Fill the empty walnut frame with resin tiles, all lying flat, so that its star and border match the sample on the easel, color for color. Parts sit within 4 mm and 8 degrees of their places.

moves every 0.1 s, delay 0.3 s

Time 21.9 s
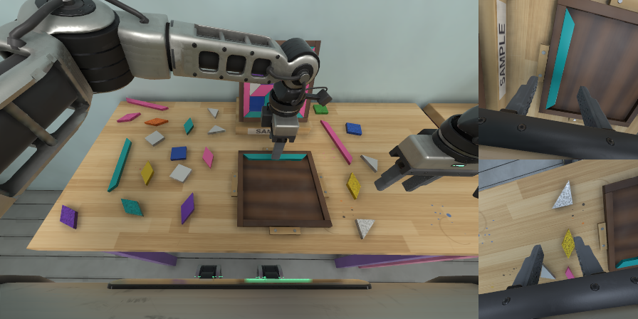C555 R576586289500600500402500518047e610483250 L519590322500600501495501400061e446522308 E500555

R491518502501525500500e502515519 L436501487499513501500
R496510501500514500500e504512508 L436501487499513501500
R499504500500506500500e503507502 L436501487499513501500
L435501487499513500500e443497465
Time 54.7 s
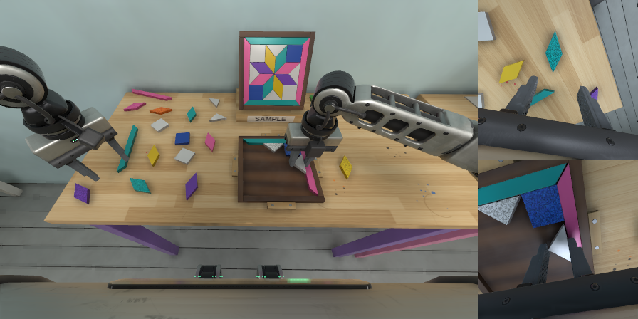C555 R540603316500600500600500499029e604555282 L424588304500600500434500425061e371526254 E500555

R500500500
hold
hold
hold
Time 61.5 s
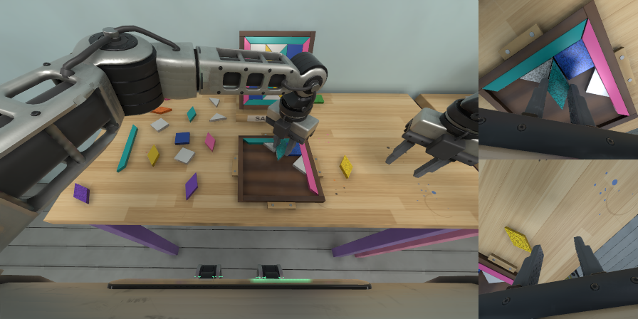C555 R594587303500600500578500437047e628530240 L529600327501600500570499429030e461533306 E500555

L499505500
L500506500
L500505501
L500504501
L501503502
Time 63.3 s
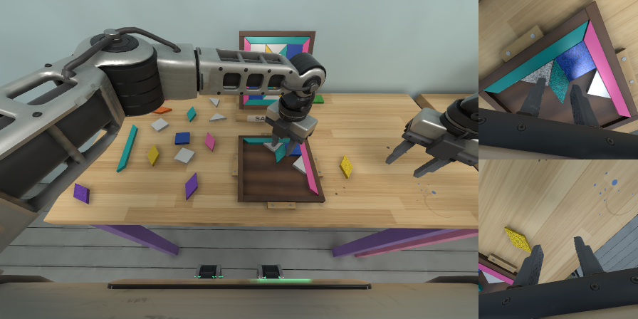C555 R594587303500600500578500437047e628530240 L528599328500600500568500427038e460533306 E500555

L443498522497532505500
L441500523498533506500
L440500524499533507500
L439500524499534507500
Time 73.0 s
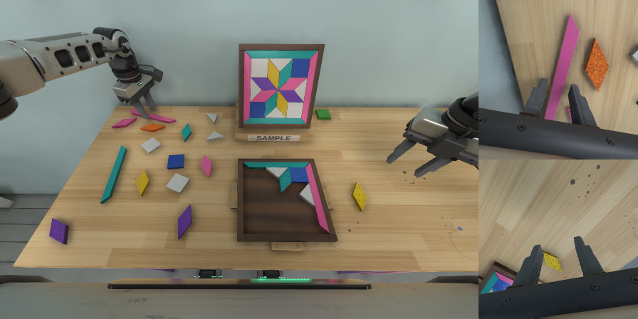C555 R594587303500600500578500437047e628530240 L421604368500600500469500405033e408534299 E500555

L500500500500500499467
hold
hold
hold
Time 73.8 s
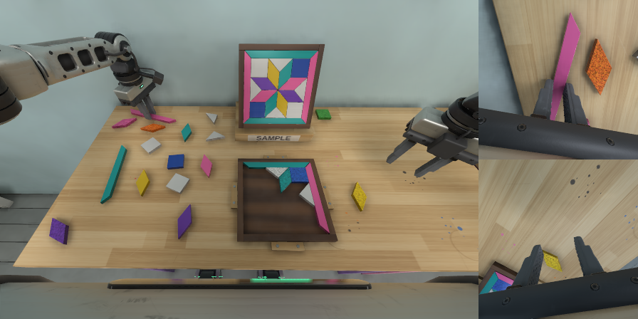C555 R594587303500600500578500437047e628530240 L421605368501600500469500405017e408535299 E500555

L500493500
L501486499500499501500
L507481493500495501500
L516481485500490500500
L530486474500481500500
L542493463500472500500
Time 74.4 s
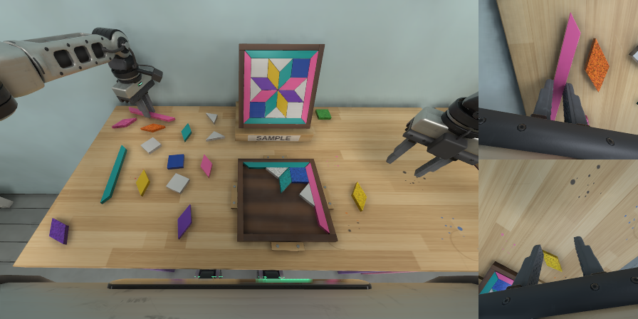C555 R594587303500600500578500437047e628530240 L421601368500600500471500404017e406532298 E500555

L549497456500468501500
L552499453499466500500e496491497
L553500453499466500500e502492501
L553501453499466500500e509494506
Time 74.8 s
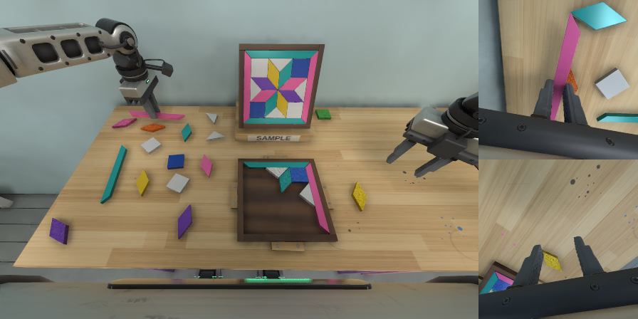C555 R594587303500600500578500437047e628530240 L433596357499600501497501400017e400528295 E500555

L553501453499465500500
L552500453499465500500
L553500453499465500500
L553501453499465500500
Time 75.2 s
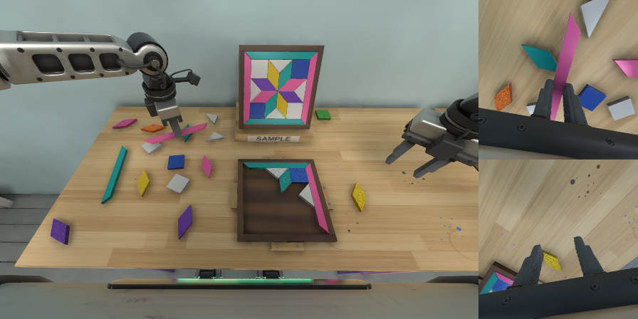C555 R594587303500600499578500437047e628530240 L456597337498600500546501411017e401525295 E500555

L553502453498466500500
L552503454498466500500e542500516
L548504457499468500500e545502514
Re500499500 L542505462499472500500e541505510
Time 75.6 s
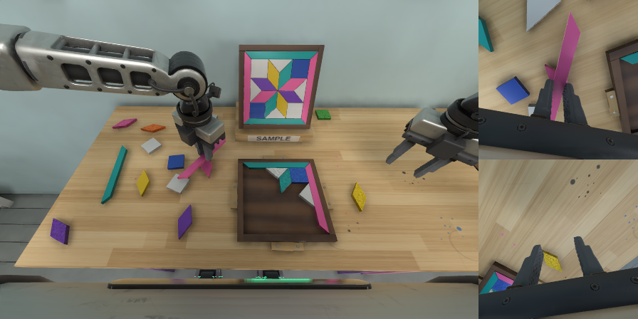C555 R594587303500600500578500437047e628530240 L482597314498600498588500452017e416525303 E500555

L529504474499480499500e530505505
L515503487500489500500e516503502
Re500497500 L506499496500495500500e505501501
hold
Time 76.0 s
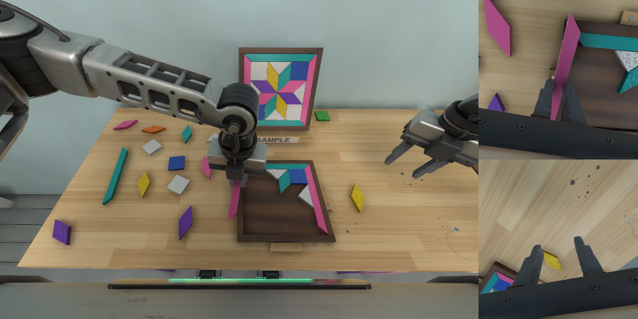C555 R594588303500600500578500437047e628531240 L501599296500600496600500494017e433526308 E500555

hold
hold
hold
hold
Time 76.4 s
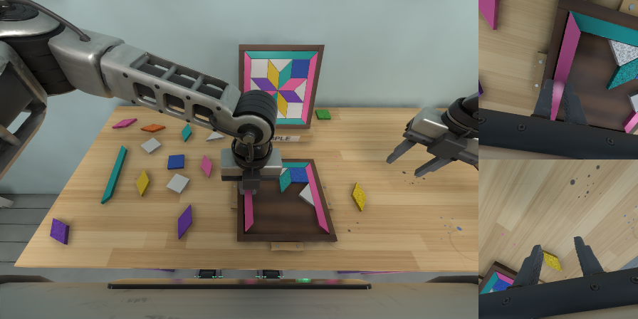C555 R594587303500600500578500437047e628531240 L504599294500600496600500501017e435527308 E500555

L500500500
L499502499
L499504499
L500504500
L500505500
L500505500
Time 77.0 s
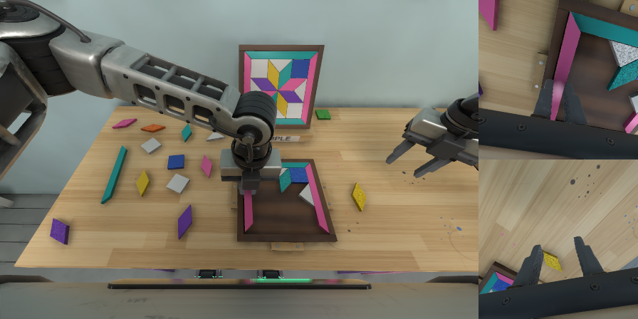C555 R594587303500600500578500437047e628530240 L504600294500600496600500501017e435527308 E500555

L500504501
L500503503
L500502503502500500500
L500502501504500500500
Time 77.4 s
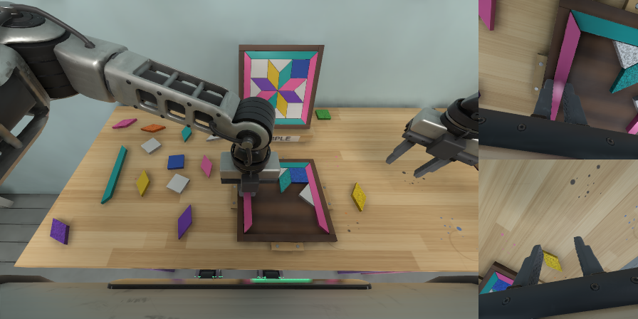C555 R594587303500600500578500437047e628530240 L503602294500600496600500501017e435528308 E500555

L500502500504500500500
L500502500503501500500
L500501499501501500510
L500500499500500500508
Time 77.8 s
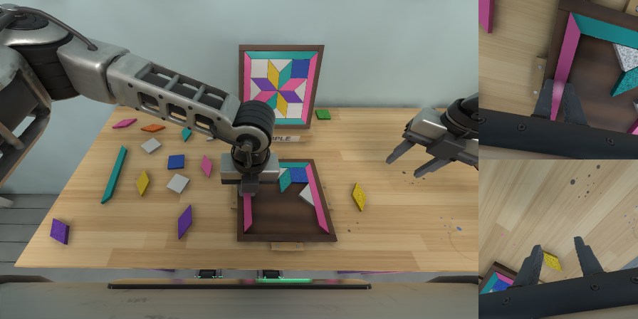C555 R594587303500600500578500437047e628530240 L504603294500600499600500501017e435528308 E500555

hold
L500500500
hold
hold
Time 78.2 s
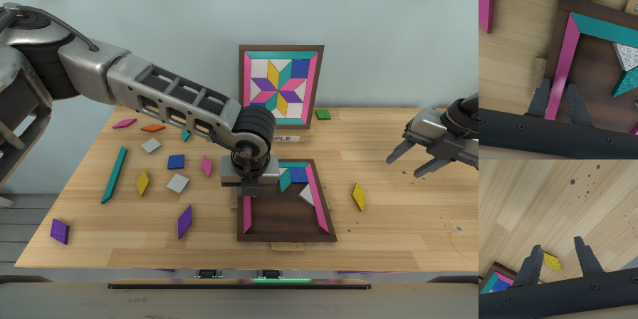C555 R594587303500600500578500437047e628530240 L503603294500600501600500500025e436528308 E500555

L500494500
L499488501500501500536
L492484504500502500500
L483483509500504500500
L469487517500509500500
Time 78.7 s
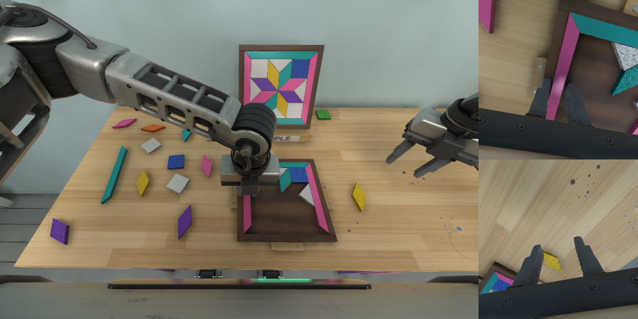C555 R594587303500600500578500437047e628530240 L503601294500600501600500500025e436528308 E500555

L457494524500512500500
L450498528500514500500
L448500529500515500500
L447500529499515500500e454497476
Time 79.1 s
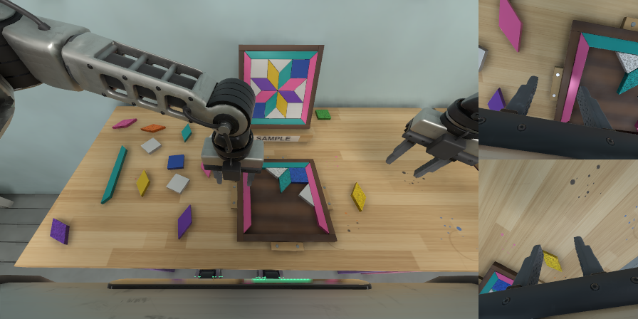C555 R594587303500600500578500437047e628530240 L491595301500600501599500487061e420523304 E500555

L447500530500515501500e459498475
L447500530500515501500e465498475
L447501529500516501500
L447503530500516500500
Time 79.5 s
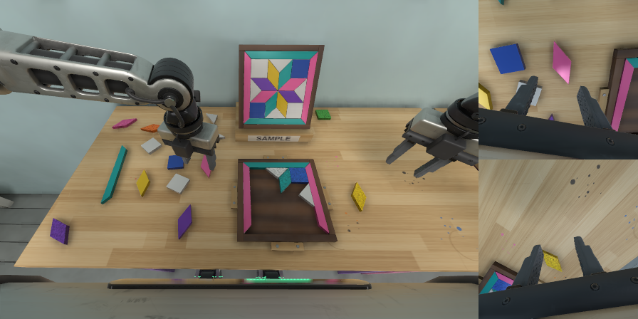C555 R594587303500600500578500437047e628530240 L468595314501600501594500466061e400522294 E500555

L448505529500515500500
L451508527500514501500
L457508524500512501500
L471506516500509500500
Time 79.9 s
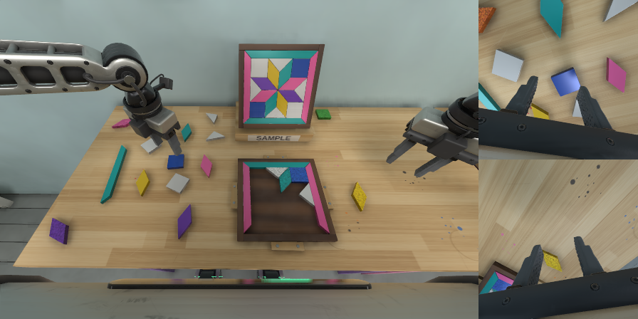C555 R594587303500600500578500437047e628530240 L447596326501600500585499447061e391523286 E500555

L485503509501505500500
L495501504
L499501501
hold
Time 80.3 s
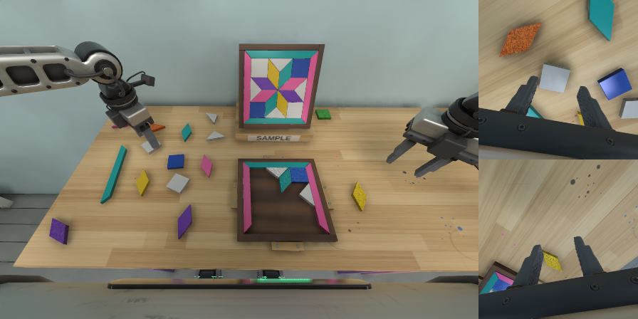C555 R594587303500600500578500437047e628530240 L431599335501600500575499434061e386526281 E500555

hold
hold
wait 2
L501499501
hold
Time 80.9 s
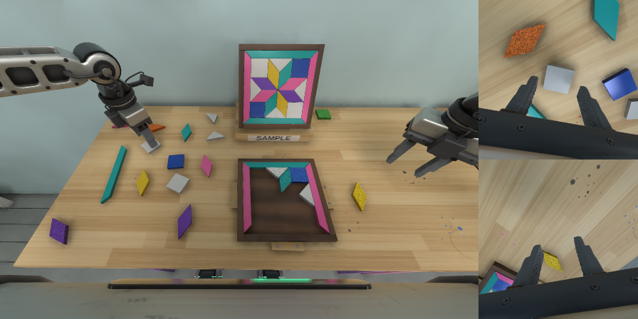C555 R594587303500600500578500437047e628530240 L431599335500600500575500434061e386526281 E500555

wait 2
L500507499
L500513499
L500514500
L500512500
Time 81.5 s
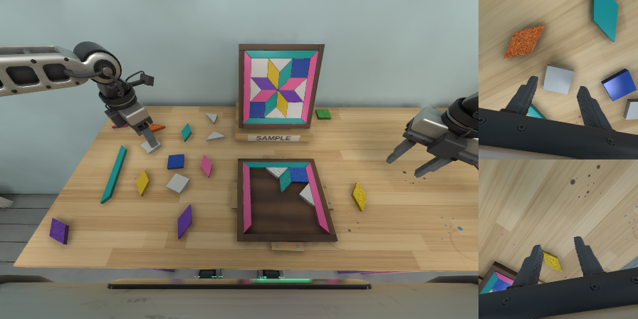C555 R594587303500600500578500437047e628530240 L431599335500600500575500434061e386526282 E500555

L500508500e501500501
L500504500e501498501
L500501500
hold
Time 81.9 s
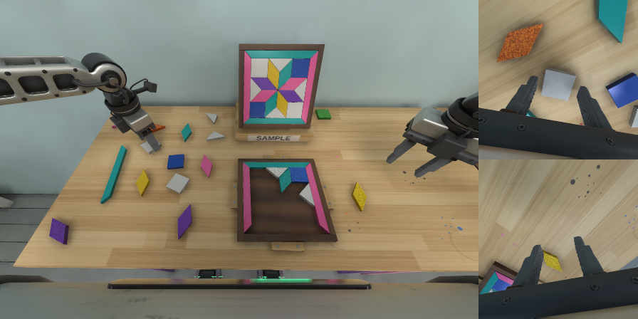C555 R594587303500600500578500437047e628530240 L431605335500600500575500434061e387528282 E500555

hold
L500500500500500500471
hold
hold
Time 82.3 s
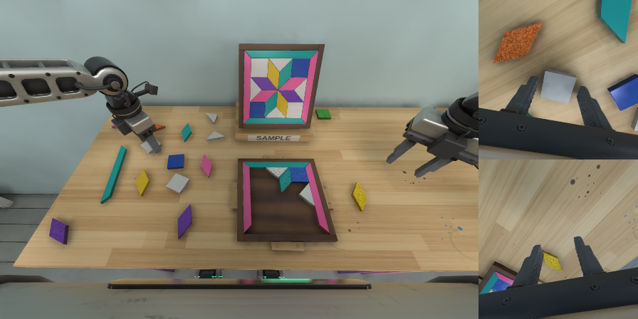C555 R594587303500600500578500437047e628530240 L431605335500600500575500434061e387527282 E500555

hold
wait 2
L500494500
L501487500
L508481497500502500500
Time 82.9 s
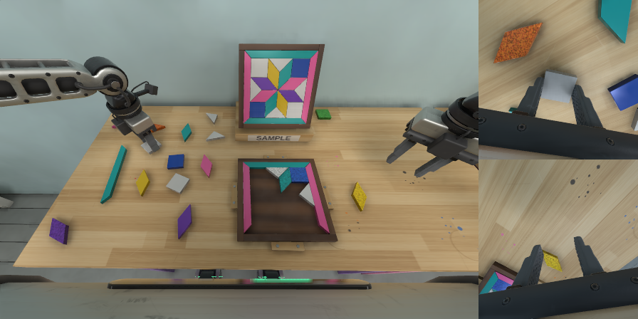C555 R594587303500600500578500437047e628530240 L431605335500600500575500434044e387527282 E500555

L518480494500505500500
L534486488500510500500
L549493483500514500500
L556497481500516501500
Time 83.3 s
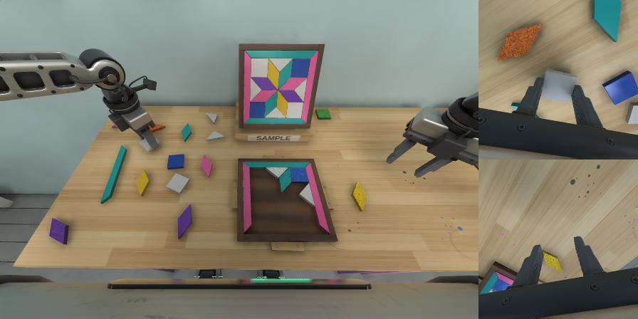C555 R594587303500600500578500437047e628530240 L433599334500600501574500433044e387525283 E500555

L558499480499516500500e530495526
L559500479499516499500
L559500480500517499500
L559500480500517500500
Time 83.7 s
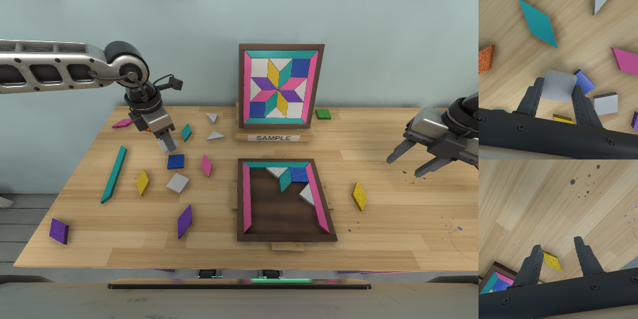C555 R594587303500600500578500437047e628530240 L455596327499600501558501419044e397523292 E500555

L559501480500516500500
L559503479500516499500
L558504479500516499500
L555505481500515499500e550502511
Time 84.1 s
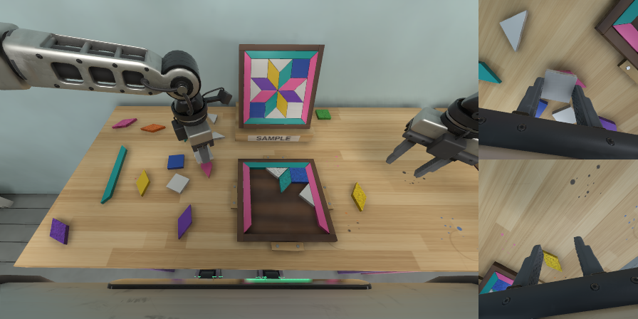C555 R594587303500600500578500437047e628530240 L481596318500600500536500407044e416524303 E500555

L548507484500514499500e548505507
L532505489500509500500e531505503
L517503494500505500500
L506502498
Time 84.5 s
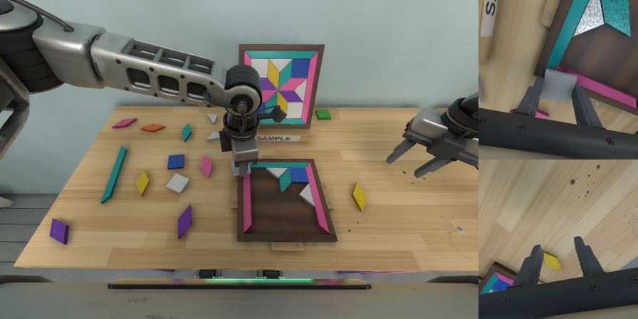C555 R594587303500600500578500437047e628530240 L505598309500600500513500401044e438526308 E500555

L501499500500500499500
hold
hold
hold
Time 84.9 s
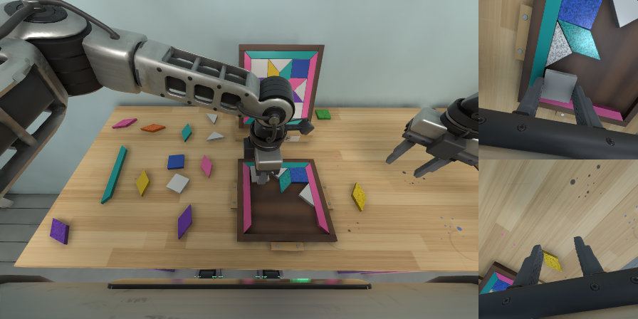C555 R594587303500600500578500437047e628530240 L512600307500600500506500400044e442527308 E500555

hold
L500501500
L500504500
L500505500
L500505500
L499504501500502500500
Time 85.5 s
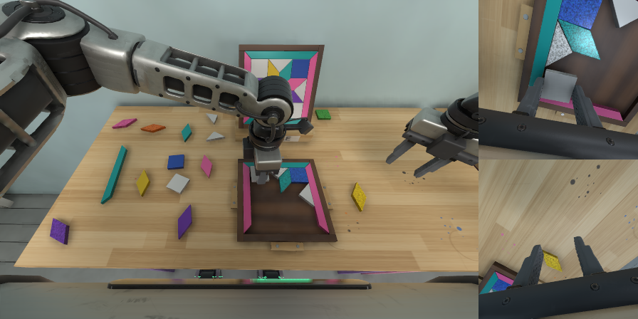C555 R594587303500600500578500437047e628530240 L512600307501600500506500400044e442527308 E500555

L499504503500505500500
L499503504500505500500
L499501503500503500500
L499500501501501500510
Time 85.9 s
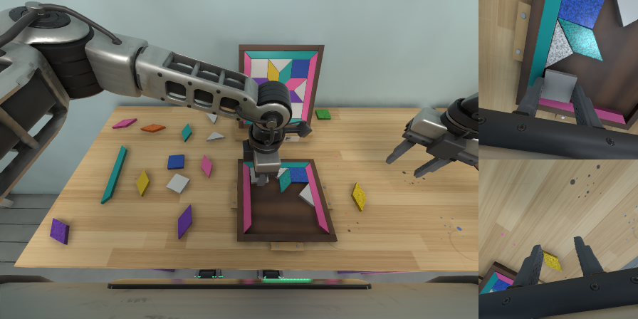C555 R594587303500600500578500437047e628530240 L512602307501600500504500400044e442528308 E500555

L500500500500500500508
hold
hold
hold
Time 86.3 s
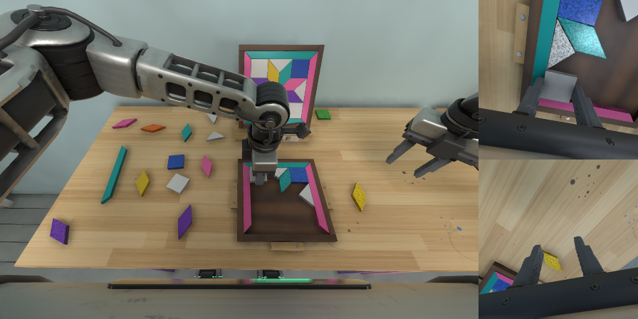C555 R594587303500600500578500437047e628530240 L511603308501600500500500400054e442529308 E500555

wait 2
L500494500
L499489501500500500496
L494484506
L486484512
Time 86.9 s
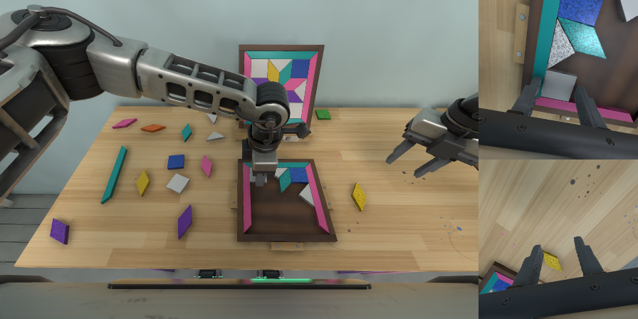C555 R594587303500600500578500437047e628530240 L511603308500600499500499400052e442528308 E500555

L475488524
L466493536
L462498544
L463500548500502500500
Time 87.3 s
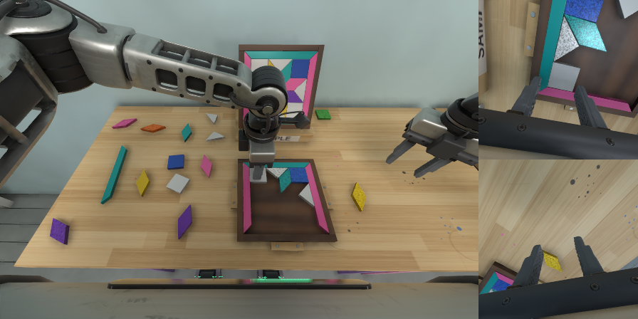C555 R594587303500600500578500437047e628530240 L507596312501600500500500400048e435525308 E500555

L466500550500509500500
L469500551500519501500
L474503550501531501500
L479505548501539500500
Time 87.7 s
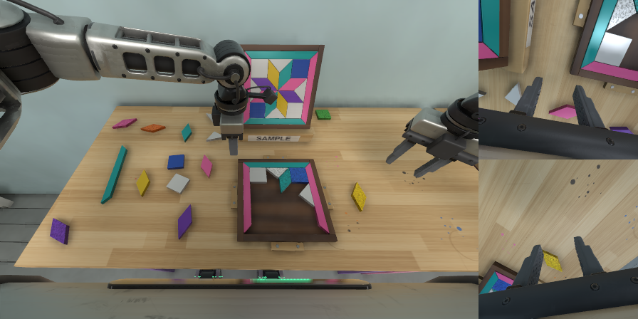C555 R594587303500600500578500437047e628530240 L491595332501600499497499400048e425526306 E500555

L483506546501542500500
L486507545501543500500
L490507538501536500500
L494505524501523500500
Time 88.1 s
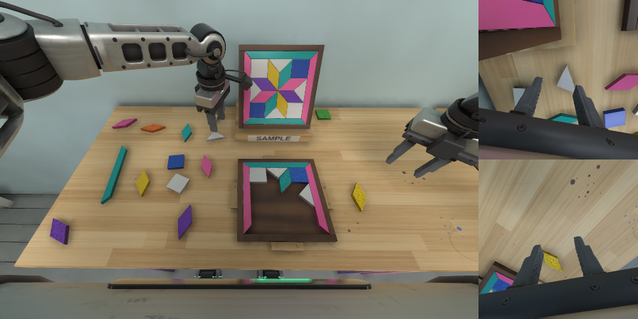C555 R594587303500600500578500437047e628530240 L480596353500600499451499413048e428530307 E500555

L498503512501512500500
L501501505501505500500
L502500501
hold
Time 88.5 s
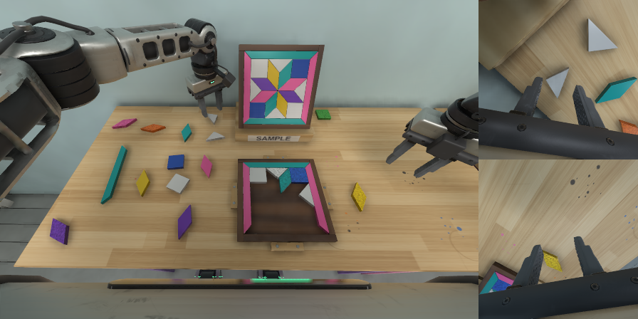C555 R594587303500600500578500437047e628530240 L476599367500600499418500442048e437533308 E500555

hold
L500506500
L500512500
L500514500500501501500
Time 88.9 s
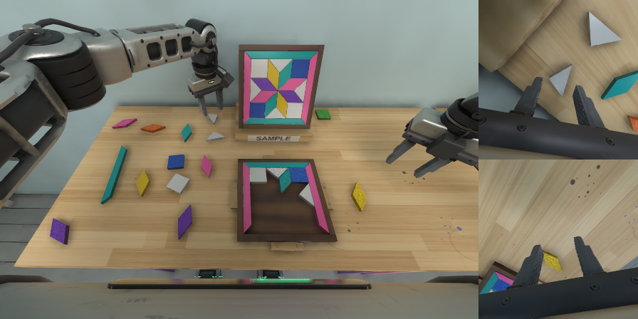C555 R594587303500600500578500437047e628530240 L476599367500600500417500444048e437533308 E500555

L500512501
L500508501
L501505500
hold
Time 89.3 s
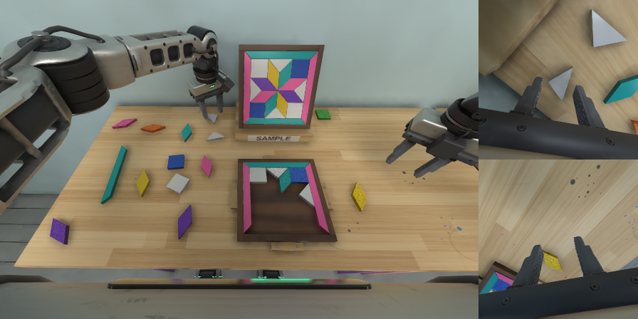C555 R594587303500600500578500437047e628530240 L476604367500600500416500445048e438536308 E500555

hold
L499500500500500500471
hold
hold
